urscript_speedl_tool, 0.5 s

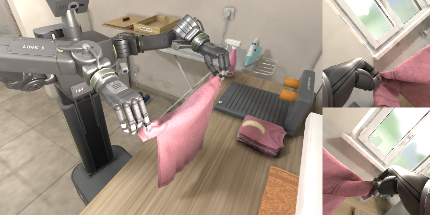R -47 309 325, 33 88 -34, 62 -47 -63, 0, tips 17 51 98, 20 56 108, 4 31 99, -10 39 102, -23 40 92. L 182 310 549, 27 88 -40, -62 47 63, 0, tips 17 -43 101, 19 -50 107, 6 -41 103, -10 -40 102, -23 -41 92. Base. Camera 647, 0 62 79, 100 0 0

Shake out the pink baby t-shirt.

speedl(in_tool([-0.001, 0.000, 0.001, -0.01, 0.00, 0.00]), a=5) # right
rq_move(255) # right
set_thumb([0.000, 0.000, 0.000]) # right
set_index([0.000, 0.000, 0.000]) # right
set_middle([0.000, 0.000, 0.000]) # right
set_ring([0.000, 0.000, 0.000]) # right
set_little([0.000, 0.000, 0.000]) # right
speedl(in_tool([0.000, 0.000, 0.001, 0.01, 0.00, 0.00]), a=5) # left
rq_move(255) # left
set_thumb([0.000, 0.000, 0.000]) # left
set_index([0.000, 0.000, 0.000]) # left
set_middle([0.000, 0.000, 0.000]) # left
set_ring([0.000, 0.000, 0.000]) # left
set_little([0.000, 0.000, 0.000]) # left
set_base([-0.001, 0.000, 0.000])
